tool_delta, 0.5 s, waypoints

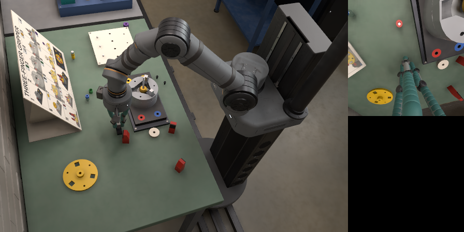R -80 1101 700, 0 100 0, 70 0 72, 17. Base. Camera 1138, 10 82 56, 99 -12 0

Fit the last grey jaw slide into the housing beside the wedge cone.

R514527427500501454492
